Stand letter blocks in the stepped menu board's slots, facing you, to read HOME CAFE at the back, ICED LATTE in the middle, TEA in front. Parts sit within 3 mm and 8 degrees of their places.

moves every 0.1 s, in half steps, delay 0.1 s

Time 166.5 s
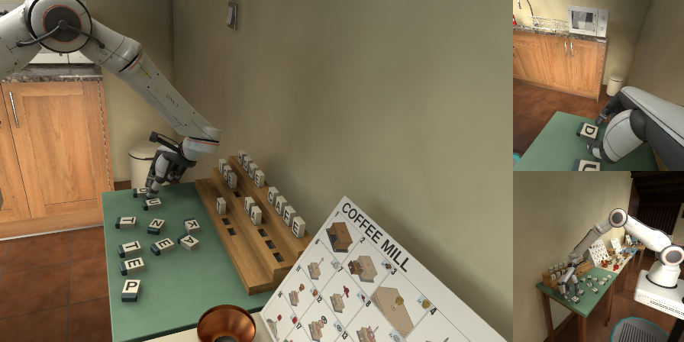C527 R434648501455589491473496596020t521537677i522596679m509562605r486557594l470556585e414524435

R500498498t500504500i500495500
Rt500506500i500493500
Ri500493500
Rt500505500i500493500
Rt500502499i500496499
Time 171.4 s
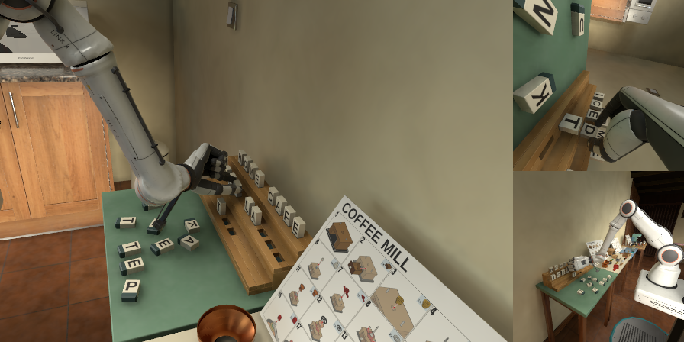C527 R497628482582541540461490591012t522542677i521590678m509562594r486560584l469558576e413509412

R498498494t500498500i500502500
R494496492t501497500i500502500
R484494489t500496500i499505500m500500501r500499502l500500501
R474490487t500497500m500499505r500499503l500499502
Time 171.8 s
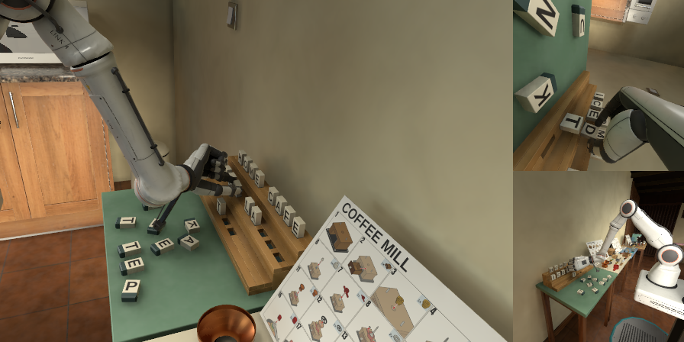C527 R496628481582541540461490591016t521540677i522592679m509562595r486560584l469558576e413509411

R467486485498502508500i500502500m500498506l500500504
R457484482495502518500m500498505r500500503l500501504
R445484480489502534500m500500503r500500503l500501504
R437488478484502547500m500500503
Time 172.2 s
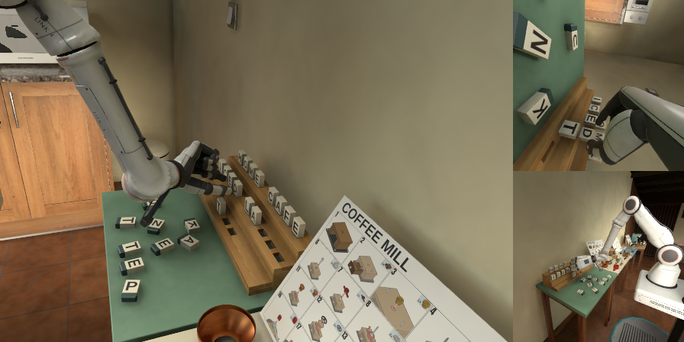C527 R489626478580546538462489592020t522537677i522596679m509560600r486559587l469557580e408503409

R429492477482502553500m500501503r499500503l501499502
R427498475482502555500m500501503r499500503
R427502475482504555500
R429506475484504553500m500501502r500499502l501499501
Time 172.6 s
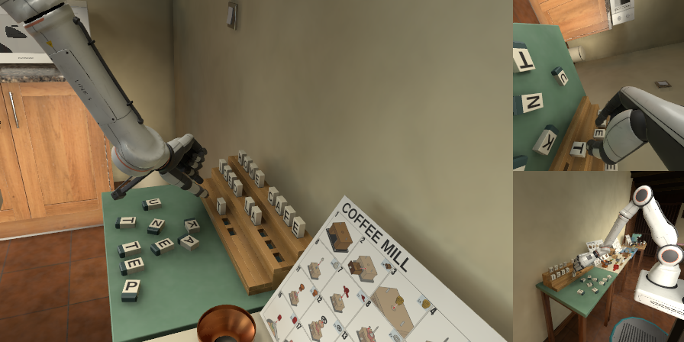C527 R473627473557576530468487594020t522537677i522596679m509561603r486558591l469557583e396493406

R429508477484504551500
R429512477482504553500r500499502
R431516479482502553500l500499501
R435518480482502555500
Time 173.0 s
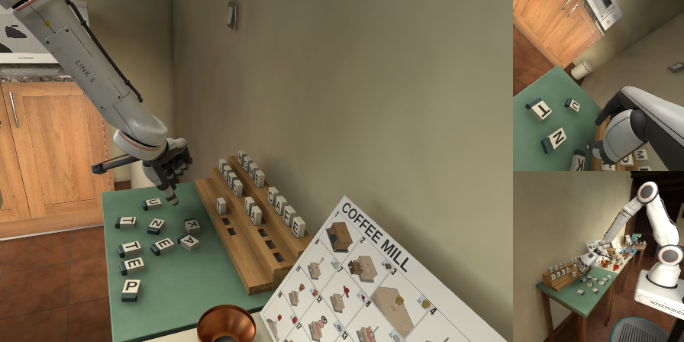C527 R455630467525595519476487596021t522537677i522596679m509561605r486557593l470556584e392491405

R441522480480504561500
R449524482480504563500
R464524487482502557500l501500500
R480520491484502547500
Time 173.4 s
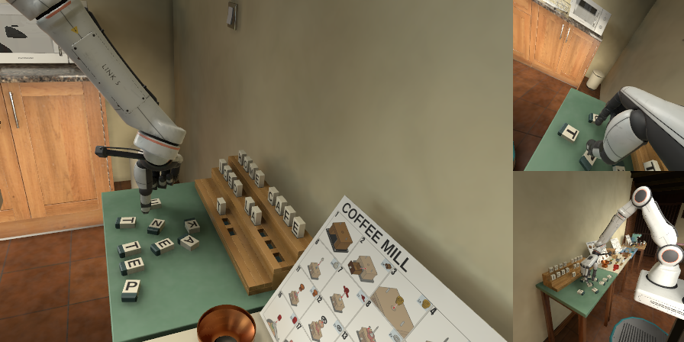C527 R440635463482598506483491598021t522537677i522596679m509561605r486557594l469555585e400496407

R490516496489502536500
R496510498493502526500
R500504500495500514500
R500500500
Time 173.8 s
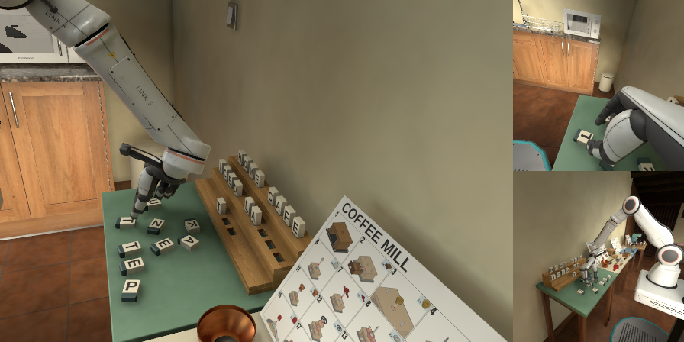C527 R436638461455589498486496599021t522537677i522596679m509561605r486557594l470555585e410506410

hold
hold
R492516498500502498500
R486534495
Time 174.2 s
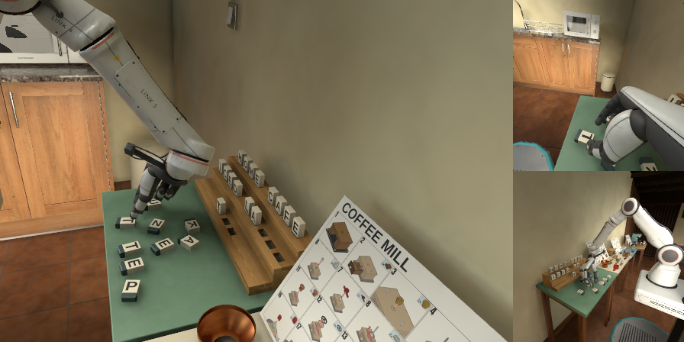C527 R436638461454589497486496599021t522537677i522596679m509561605r486557594l470555585e411507411

R488538498
R496534498
R500524498
R500516498
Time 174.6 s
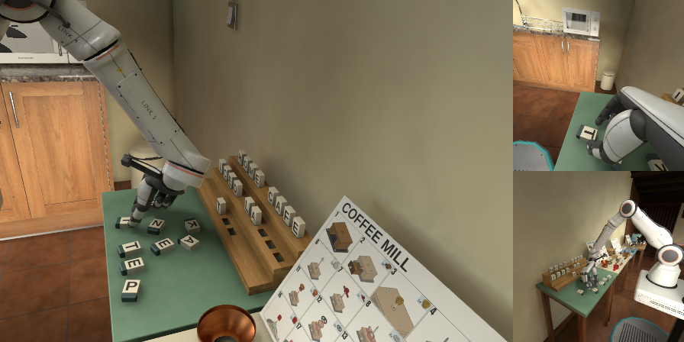C527 R434646461454589497487497599021t522537677i522596679m509561605r486557594l470555585e414510412

R500506500
hold
Rt500501500
hold
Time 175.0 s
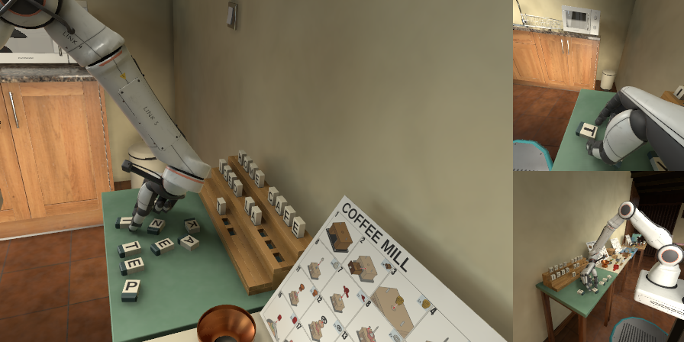C527 R435648461454589497487497599020t522537677i522596679m509561605r486557594l470555585e415511412

Rt500504500i500495500
Rt500506500i500493500
Ri500493500
Rt499505500i500493500
Rt499502499i500496499
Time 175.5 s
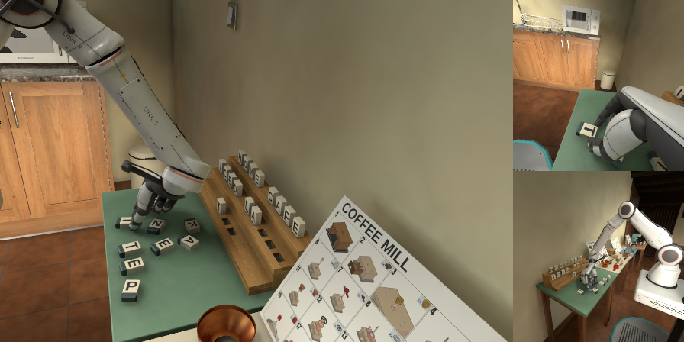C527 R435648461454589497487497599013t522541677i522590679m509561605r486557594l470555585e415511412

Rt500505498i501493497m500500498r500500498l500500498
R498500498t501509497i502490496m500499495r500500496l501500496
Rt501511497i501490497r500500496
R500496498m500500495r500500496l501501496
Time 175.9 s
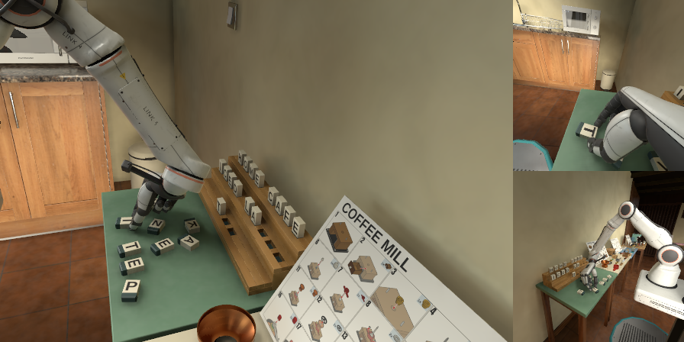C527 R435648461454589497487497599012t521541676i522588678m509561602r486557591l470555582e415511412

R506486496m500500495r500500496l501501496
R518474493r500501496
R539464487502500498500m500500496r500501496l501501497
R557460482504498492500m500500496r500501496l500501497
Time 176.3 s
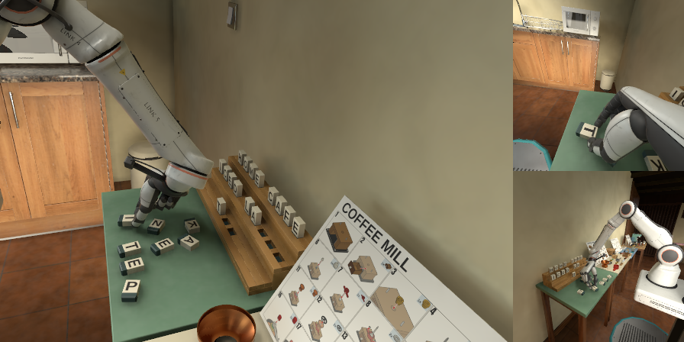C527 R438644460455589497487496599011t522542676i522588678m509561597r486557586l470557578e415510411

R579454475507498476500
R591450467512498460500m500500496r500501496l500501497
R595450464516496451500
R597456464518496445500m500501497r500501497l500501498
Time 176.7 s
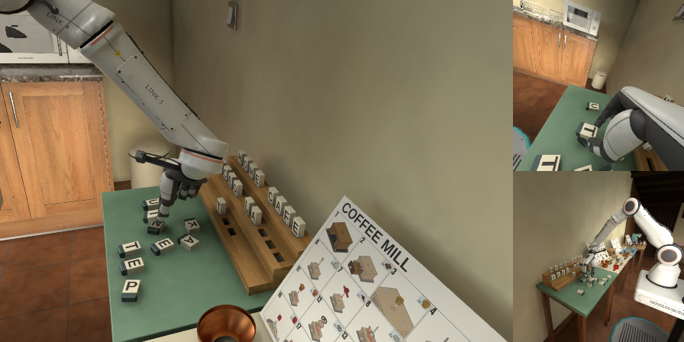C527 R456635454475597503484492598011t522542676i522588678m510561592r486558582l469558574e412506406

R597462464518496443500m500502498r499502498l500501498
R597466464516496445500
R600470462516496445500
R600472462518496443500
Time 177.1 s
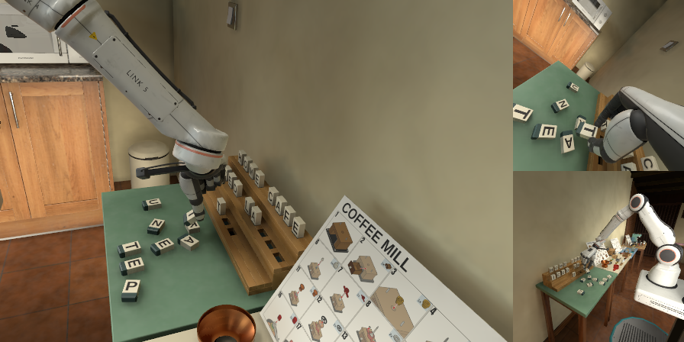C527 R480627447516597516477488596012t522542676i522588678m510563589r486560580l469559572e406500398

R595476464518496439500
R589484465520496439500
R577492471520496439500
R565498474520498439500
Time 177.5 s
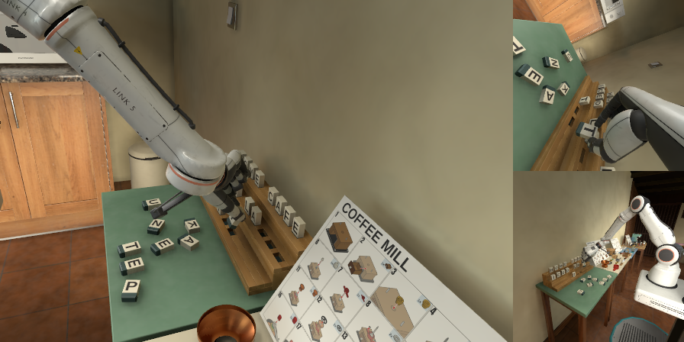C527 R503621440555578530467486594012t522542676i522588678m510563589r486560579l469559572e408501392

R543504482518498445500
R523510487516498453500
R510510492511500462500
R502510496507500472500
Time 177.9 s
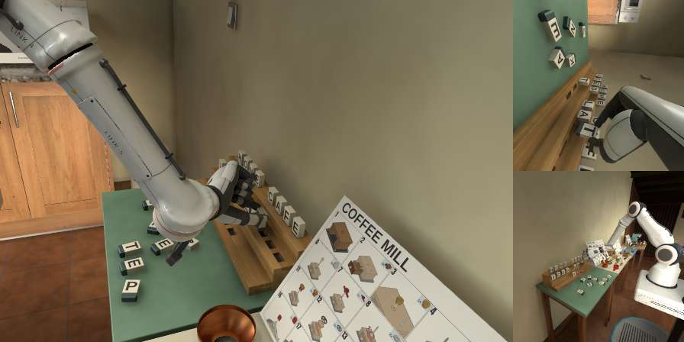C527 R513621437579548539461489591012t522542676i522588678m510563589r486560579l469559572e414507387

R498504500505500486500
hold
R498498502
hold
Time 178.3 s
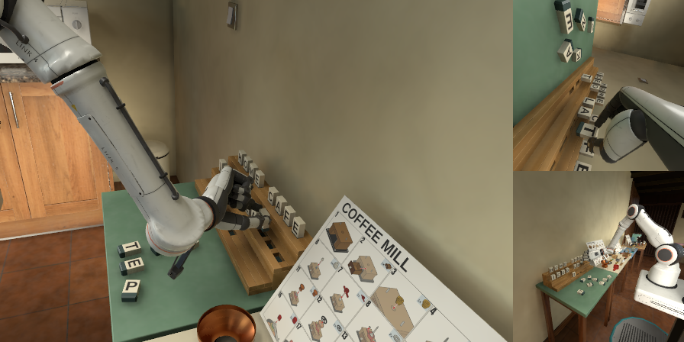C527 R514621436583540540460490591012t522542676i522588678m510563589r486560579l469559572e417510386

hold
hold
hold
R496500502
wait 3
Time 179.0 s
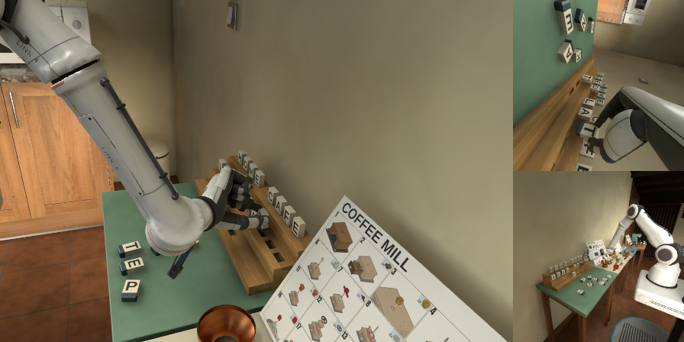C527 R513622437582540540460490591012t522542676i522588678m510563589r486560579l469559572e417510386

R500508500502500500500
R500518502
R500520502502502500500
R498518502
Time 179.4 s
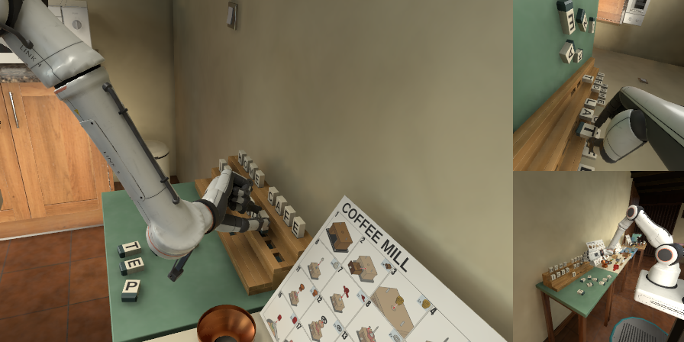C527 R514624437582540540460490591012t522542676i522588678m510563589r486560579l469559572e418512386

R498516502
R498514502
R498508500
hold
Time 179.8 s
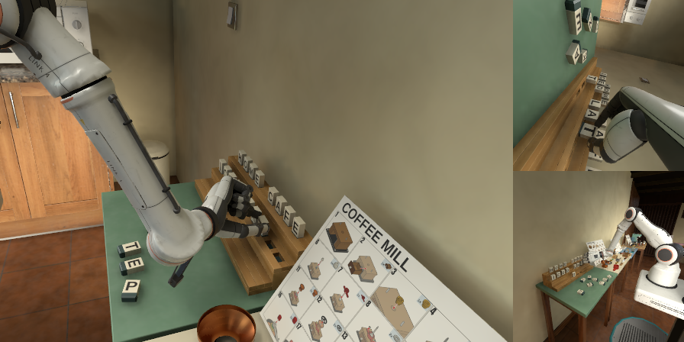C527 R514628438583539540461489591012t522542676i522588678m510563589r486560579l469559572e421514386

hold
hold
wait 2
R498498498
hold
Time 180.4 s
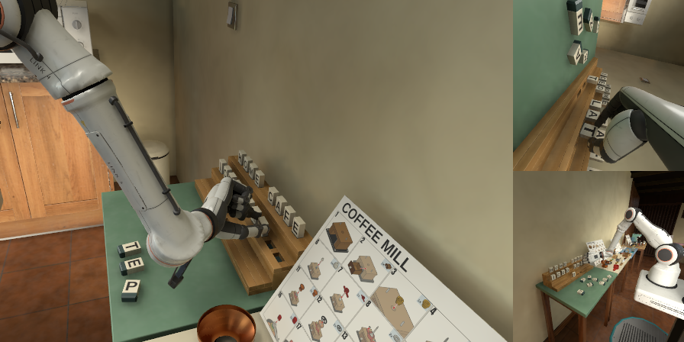C527 R514628438583539540461489591012t522542676i522588678m510563589r486560579l469559572e421515386

hold
Rt501508498i501493498r500501500
R500500498t500503500i500498500
Rt500499500i500501500r500499500
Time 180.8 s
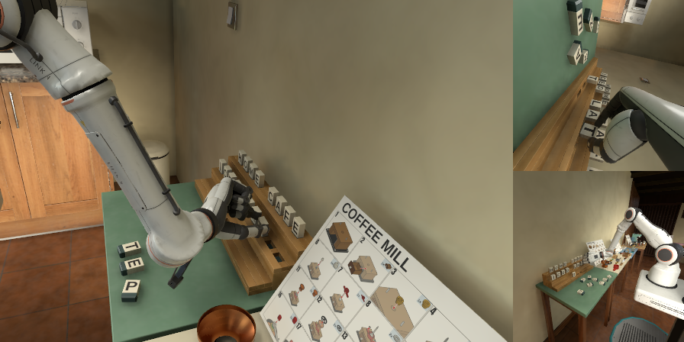C527 R514628438583539540461489591012t522542676i522589678m510563589r486560580l469559572e421515386

Rt500498500i500501500r500499500
R496498496t500498500i500501500
R494496492t500497500i500502500
R484494489t500496500i500504500
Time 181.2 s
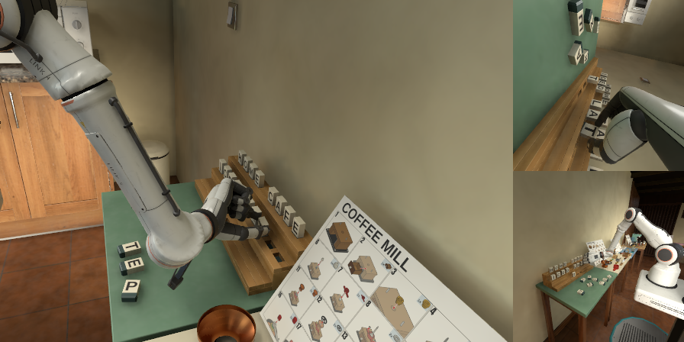C527 R514628437583540540461489591016t522540676i522591678m510563589r486559580l469559572e421515386

R474490489t500498500
R462486489496498508500i500503500m500499502r500500502l500499502
R450484490489496518500m500497505r500497504l500499504
R436484496481496533500m499499508r500498508l500498504
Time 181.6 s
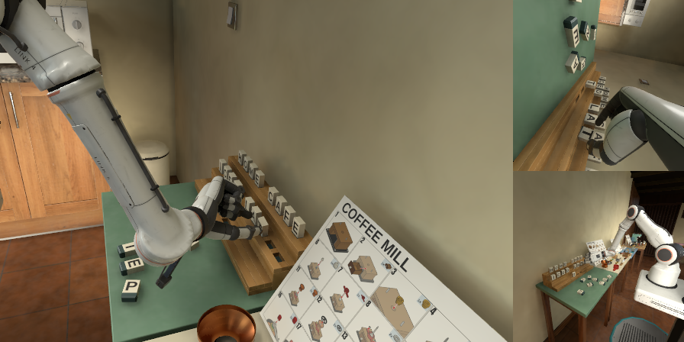C527 R507626434581544540461489591020t521538676i522595678m510563591r486559581l469559573e418511385

R422488501474494549500m499502508r500499506l501498508
R408492503470492557500m499500508r500500504l501500505
R398498504466490561500m500500507r500500503l501500504
R394504508466492561500m500499505r500500503l501500502
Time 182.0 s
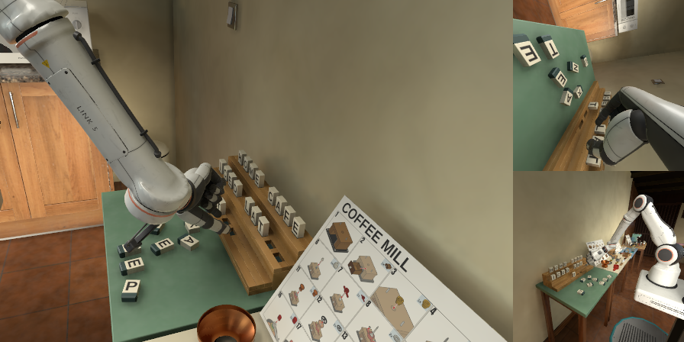C527 R488627434558575532459492591020t521538676i522596679m509562601r486557588l469557580e405499388

R396510510466492561500m500500503r500500503l500500502
R397516512466492561500m500500502r500500503l500500502
R399520512466492563500r500500503l500499502
R409524513466490565500
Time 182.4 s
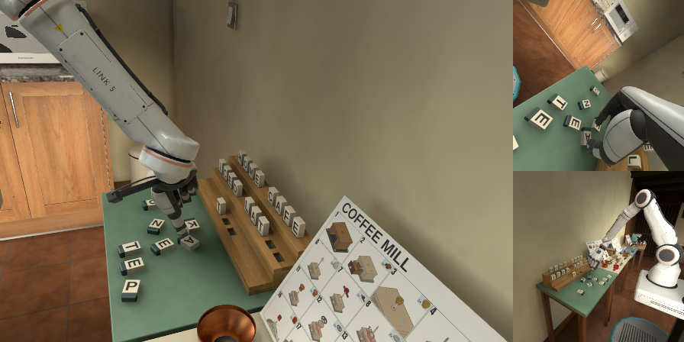C527 R463631436517598513456496590020t521538676i522596679m509561605r486557592l469557583e400494394

R423526513463490567500r500500502l501499501
R448526510468492561500
R468522509474494549500
R484518505481496535500
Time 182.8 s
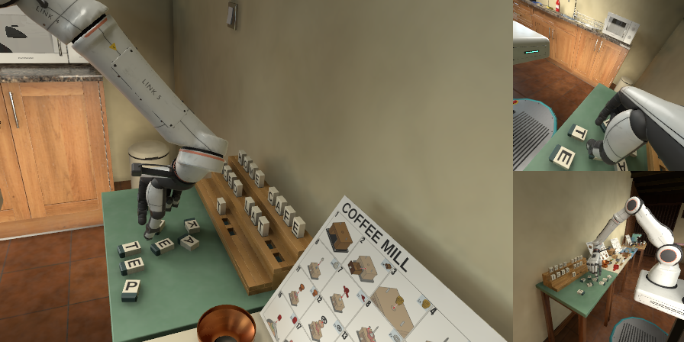C527 R447636437473595489452497588020t521538676i522596679m509561605r486557594l470556584e410504403

R494512502487496524500
R498504500493498514500
hold
hold
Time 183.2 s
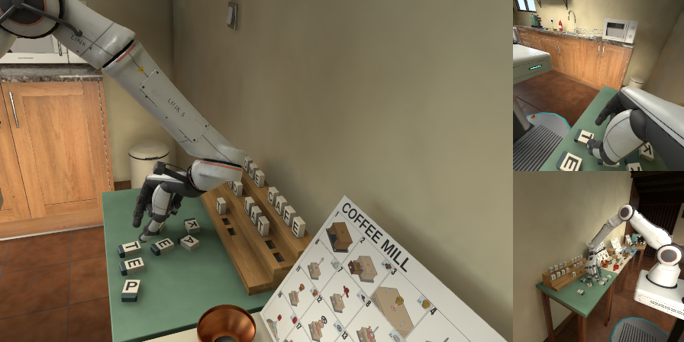C527 R445638437458589480451497587020t521538676i522596679m509561605r486557594l470556584e419514407

hold
R494518496
R488534494
R488540496
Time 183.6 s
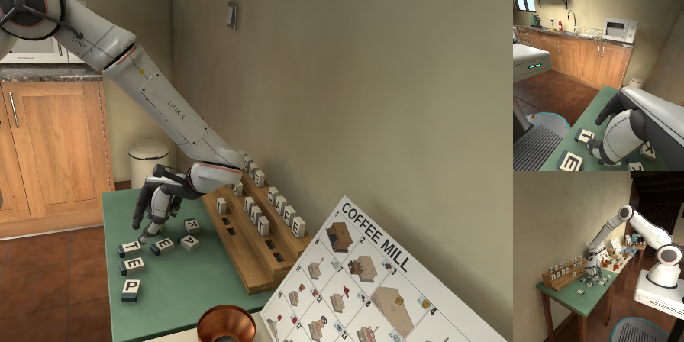C527 R444641437458589480451496587020t521538676i522596679m509561605r486557594l470556584e419515407

R496532498500500498500
R500524498
R500516498
hold
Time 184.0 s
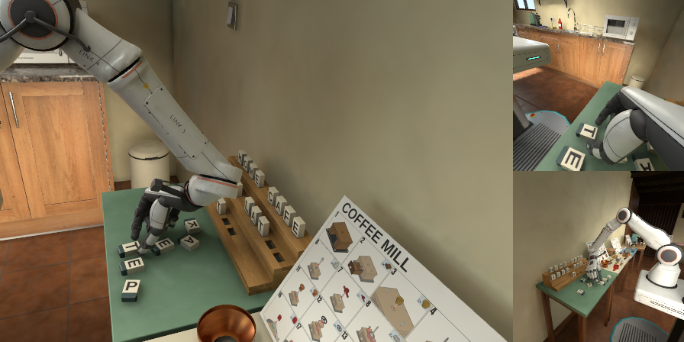C527 R444647436458589480451497587020t521538676i522596679m509561605r486557594l470556584e422518407

R498500500
R498498500
hold
Rt500502500i500495499
Rt500504500i500493499
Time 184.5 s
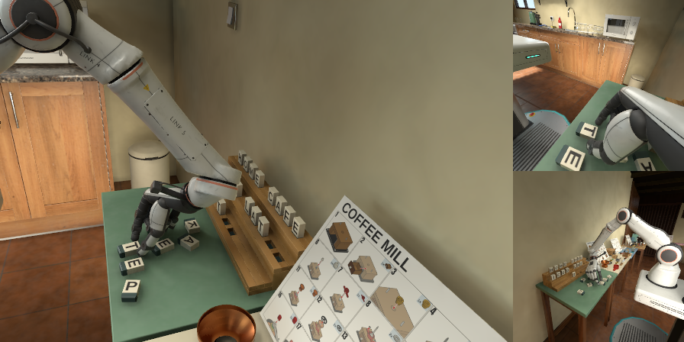C527 R444648437459589480451497587020t521538676i522596679m509561605r486557594l470556584e422519407

Rt500504500i500494500
Rt500504500i500496500
Rt499500500i500496500
Rt500502499i500497499r500500499
